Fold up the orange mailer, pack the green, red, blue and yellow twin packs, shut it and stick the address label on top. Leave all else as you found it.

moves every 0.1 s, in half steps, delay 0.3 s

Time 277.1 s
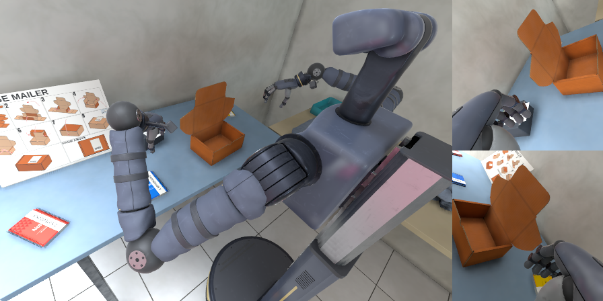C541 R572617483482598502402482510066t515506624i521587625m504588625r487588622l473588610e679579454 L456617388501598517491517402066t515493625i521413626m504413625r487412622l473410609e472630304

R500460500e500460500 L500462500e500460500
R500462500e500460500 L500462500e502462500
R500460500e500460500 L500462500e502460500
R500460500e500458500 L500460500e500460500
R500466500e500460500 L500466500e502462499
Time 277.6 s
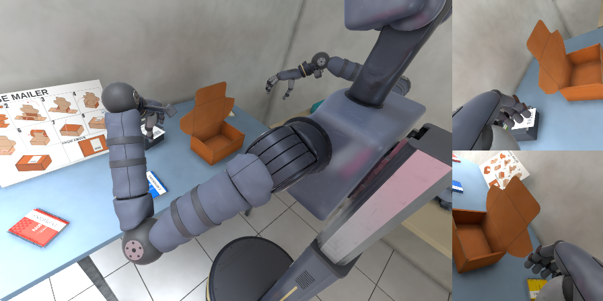C541 R572606483482598502402482510066t515506624i521587625m504588625r487588622l473588610e679569454 L456606388502599517491517402066t515493625i521413626m504413625r487412622l473410609e472618304

R500478500e500466500 L500478500e507472497
hold
hold
hold
hold
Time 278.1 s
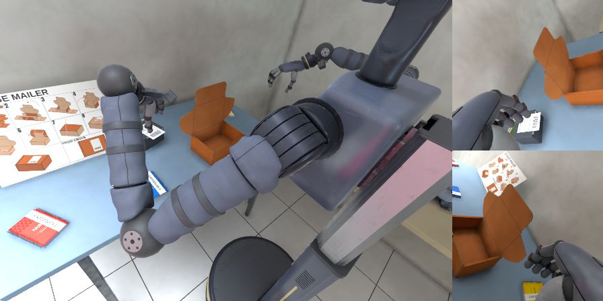C541 R572597483482598502402482510066t515506624i521587625m504588625r487588622l473588610e679558454 L456598388501599517491517402066t515493625i521413626m504413625r487412622l473410609e473608304

hold
B502500500
B508500502
L500500500 B519500504
B531500507
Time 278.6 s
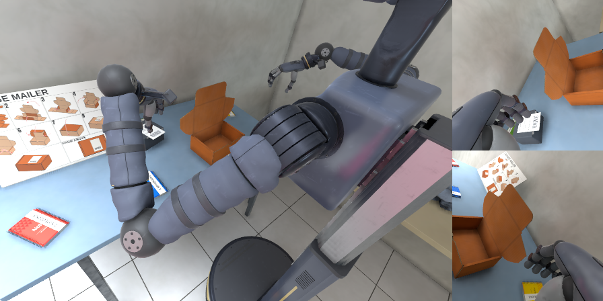C541 R572598483482598502402482510066t515506624i521587625m504588625r487588622l473588610e679558454 L456598388502599517491517402066t515493625i521413626m504413625r487412622l473410609e473608304

B542500509
R494504507 B550501511
B557501513
B562501513
B564501512
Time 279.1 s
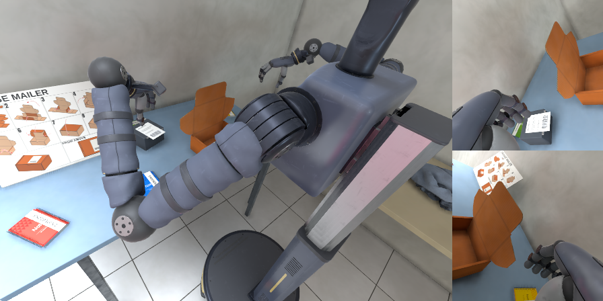C541 R560597494482598502402482508066t515506624i521587625m504588625r487588622l473588610e669557465 L446598397501598517493517402066t515493625i521413626m504413625r487412622l473410609e466608311

B565501513
B564501513
B561501512
B555501511
B548500509
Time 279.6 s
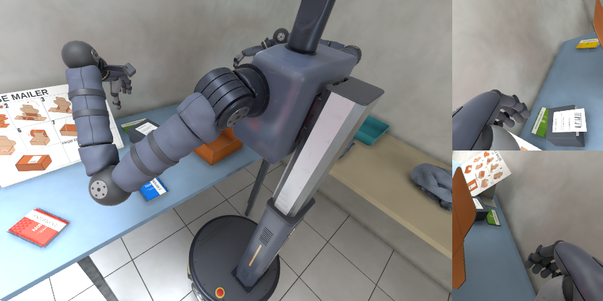C541 R530598519482598501402482503066t515506624i521587625m504588625r487588622l473588610e641557494 L421598416500599517498517402066t515493625i521413626m504413625r487412622l473410609e446608331

B539500507
B529500506
B517500505
B507500503
B501500507
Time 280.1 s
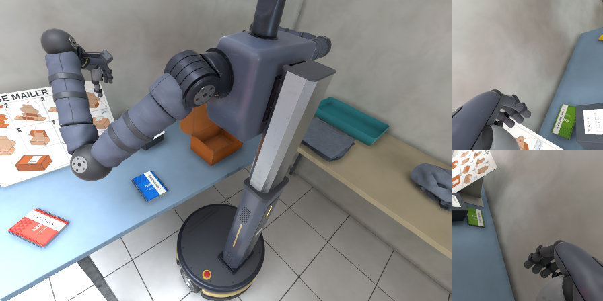C541 R506598537483598500402483499066t515506624i521587625m504588625r487588622l473588610e617557518 L401598430500599517501517401066t515493625i521413626m504413625r487412622l473410609e428608347

B499500518
B499500531
R494500501 L496502499 B500500543
B500500553
R496500499500498500500 L497500497 B500500561
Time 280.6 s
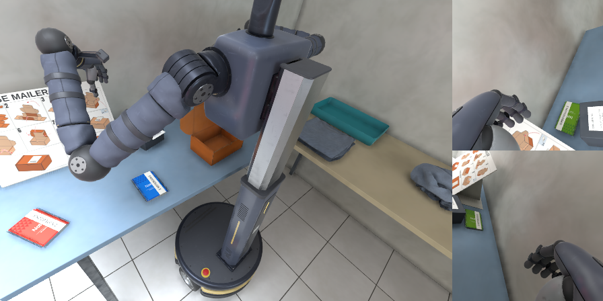C541 R499597537482598499402482495066t515506624i521587625m504588625r487588622l473588610e610557523 L399597426499599517505517402066t515493625i521413626m504413625r487412622l473410609e426608346

L501498496 B500500568
B500500573
B500500576
R498500500 B500500576
B500500575
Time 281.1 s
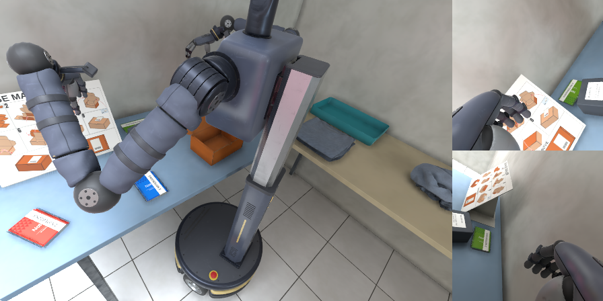C541 R470597526483598495406482472066t515506624i521587625m504588625r487588622l473588610e583558537 L397598395495598517527517405066t515493625i521413626m504413625r487412622l473410609e441608325

B500500572
B500500567
B500500560
B500500551
R501500502 B500500541
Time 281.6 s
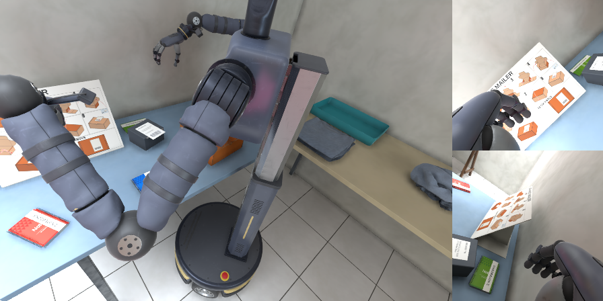C541 R438598503485598490417482447066t515506624i521587625m504588625r487588622l473588610e544558545 L405598357491598515552517417066t515493625i521413626m504413625r487412622l473410609e467608302

L500500502 B500500530
B500500518
R503500503 L499500504
hold
hold
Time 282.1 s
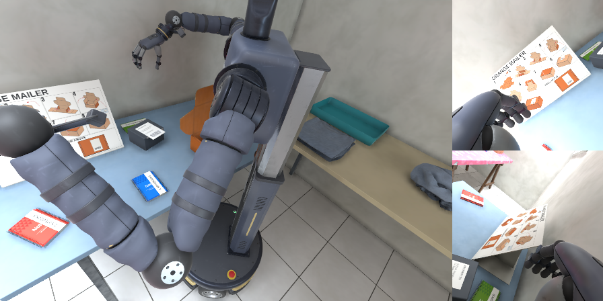C541 R424597486487598488427482434066t515506624i521587625m504588625r487588622l473588610e519558545 L414598337488598513565517426066t515493625i521413626m504413625r487412622l473410609e486608292

hold
hold
hold
Rt500497500i500504499m500501500
Rt500486499i500517496m500510498r500505499l500503499
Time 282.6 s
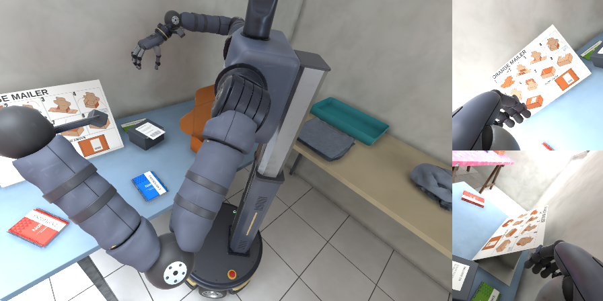C541 R424597486487598488427482434066t515506624i521587625m504588625r487588622l473588610e518557544 L414598337488599513566517426066t515493625i521413626m504413625r487412622l473410609e487608291

Rt500472494i500529491m500524494r500518496l499511496
Rt500465485i500535484m500533488r500531490l498522489
Rt501472483m501530486r500530488l498528482
Rt500485488i500513491r500525487l498524481
Rm500509494r500513492
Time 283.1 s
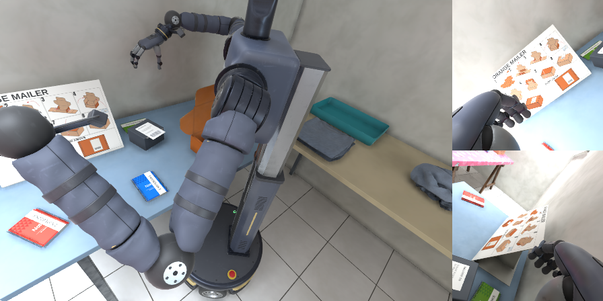C541 R424597486487598488427482434096t515485621i521610619m503605622r487600619l472595607e518557544 L414598337488598513565517426066t515493625i521413626m504413625r487412622l473410609e487608291

Rt500499498
Rt500501501i500499501m500500501r501500500l500502497
R495516497t500502501m500498501r500499501
R484538490502498499500t500500501m500499501l500501499
R473566483503498495500t500501500
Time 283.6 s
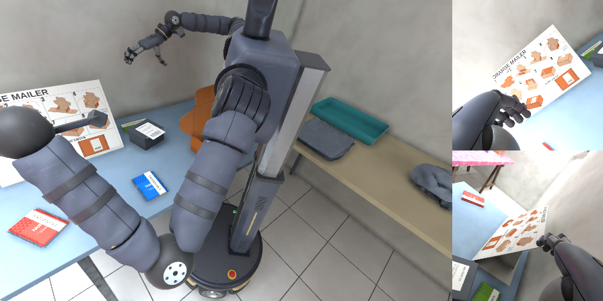C541 R424597486487598488427482434096t515464607i521629607m504630609r487630605l470623586e518557544 L414598337488598513566517426066t515493625i521413626m504413625r487412622l473410609e487608291

R466586480505498495500
R462596477505496495500
R463598475505498495500
R465598475505500495500
R466598478505500495500
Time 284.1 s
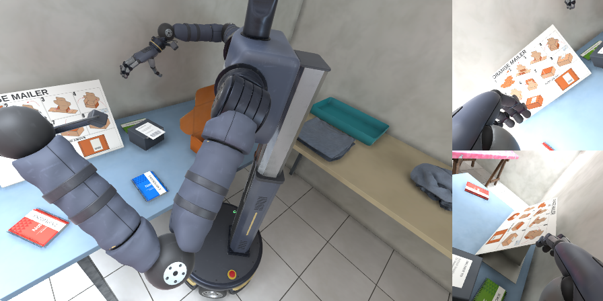C541 R418613482490599491428486432096t515466607i521628609m504629610r487629606l470624585e510565543 L414598337488599513566517426066t515493625i521413626m504413625r487412622l473410609e487608291

R466600480507500496500
R468600480507500496500e454548468
R475590484505502495500
R482574490505502497500
R490556491505502497500
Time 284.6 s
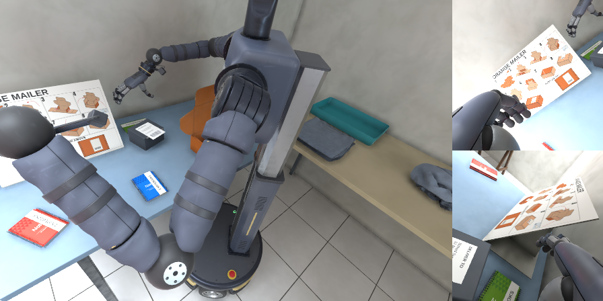C541 R408641476496600496428494431096t515466608i521628609m504629610r487629606l470624585e496581537 L414598337488598513566517426066t515493625i521413626m504413625r487412622l473410609e487608291

R493540494
R497522497
R500508500
hold
hold
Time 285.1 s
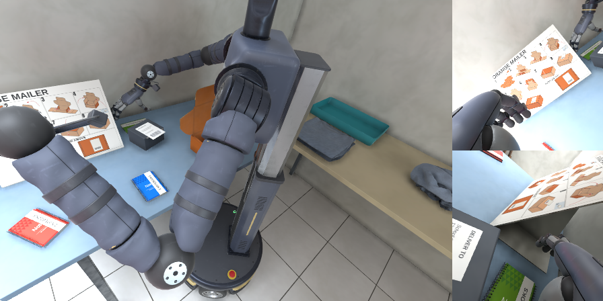C541 R404657474499600499427499432096t515466608i521628609m504629610r487629606l470624585e488590530 L414598337488598513566517426066t515493625i521413626m504413625r487412622l473410609e487608291

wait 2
R500498500500500498500
hold
R500498498500500500500
hold
R500500500
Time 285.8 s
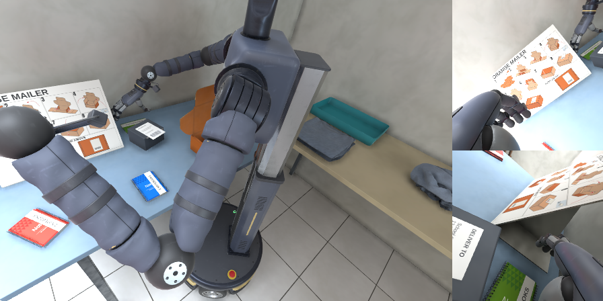C541 R405658474499600499427499432096t515466608i521628609m504629610r487629606l470624585e488590530 L414598337488598513566517426066t515493625i521413626m504413625r487412622l473410609e487608291

hold
R501506502
R503522507500502500500
R505536514500504500500
R505542515
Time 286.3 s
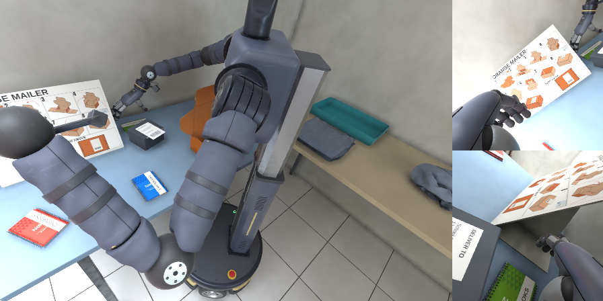C541 R404658474499600499427499432096t515466608i521628609m504629610r487629606l470624585e488590530 L414598337488598513566517426066t515493625i521413626m504413625r487412622l473410609e487608291

R505544514500502500500
R502544509
R501540502
R500530500
R500518500
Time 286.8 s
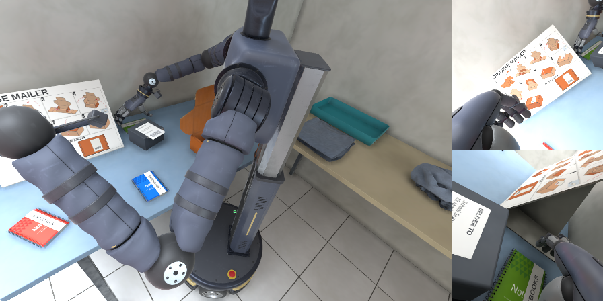C541 R406668477499600499425499434096t515466608i521628609m504629610r487629606l470624585e489593529 L414598337488598513566517426066t515493625i521413626m504413625r487412622l473410609e487608291

R500508500
hold
hold
Rt500502503i500495504m500494504r500495504l501495505
hold
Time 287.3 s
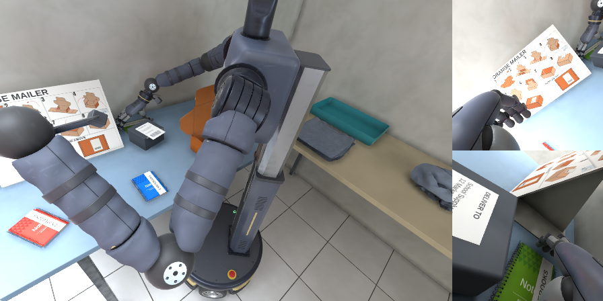C541 R405674477499600499425499434096t515466608i521628609m504629610r487629606l470624585e489596527 L414598337488598513566517426066t515493625i521413626m504413625r487412622l473410609e487608291

Rt500503503i500495504m500495504r500495504
Rt500503503i500496504m500496504r500496504l501499502
Rt500504503i500496504m500496504r500496504
Ri500495504m500495504r500495504l501498502
Rt500503502i500493505m500494504r500494504l500496504
Rt500503502i500492505m500494504r500494504
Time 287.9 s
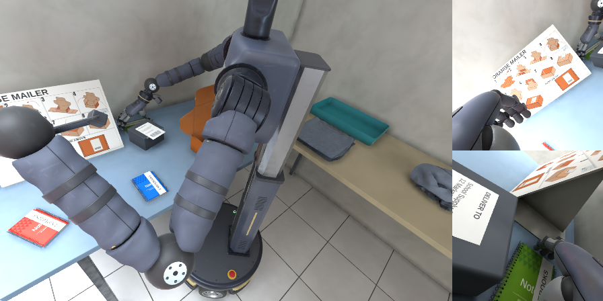C541 R406674477499600499425499434096t515470612i521621615m504622616r487622612l471619590e489596527 L414598337488598513566517426066t515493625i521413626m504413625r487412622l473410609e487608291

Rt500503502i500497501m500494503r500494504l500496504
Rt500499499i500497501m500499500r500493504l500494504
Rt500505502i500493503m500498500r500497501l500491507
Rt500511505i500489505m500496501r500496501
Rt499516507i499487505m500495501
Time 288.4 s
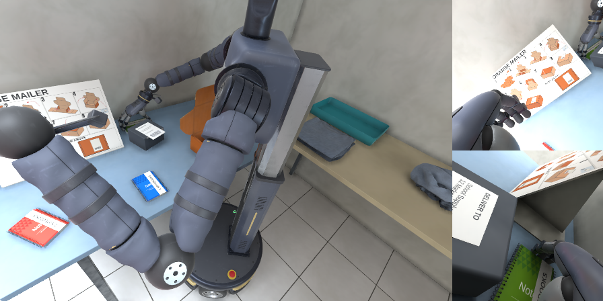C541 R405673477499600499425499434096t515474615i521615619m504615621r487615618l472614595e489596527 L414598337488598513566517426066t515493625i521413626m504413625r487412622l473410609e487608291

R500502500
Rt498513504m500494501
hold
Ri500486505
hold
